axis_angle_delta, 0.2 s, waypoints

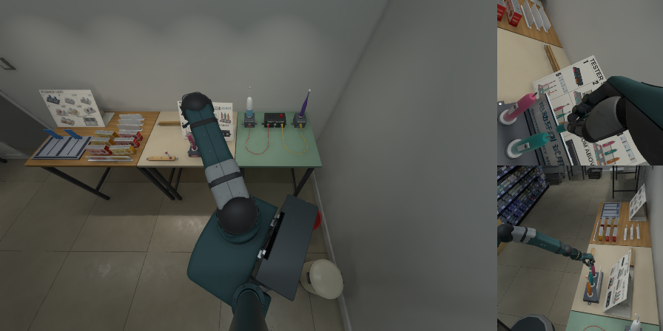R 622 -463 288, 0 -13 -99, 84 -53 7, 0, tips 16 40 124, 24 51 125, 6 55 126. Base. Head -64 57. Camera -34 110 1055, 24 -48 -84, -90 -44 0

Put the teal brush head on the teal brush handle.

position: 0.3 0.0 -0.2; rotation: -0.31 0.90 -0.30 0.3; gripper: 0.0; thumb: 0.0 0.5 -0.2; index: -0.1 -0.2 0.0; middle: 0.0 -0.3 -0.1
base: -0.7 0.0 0.0
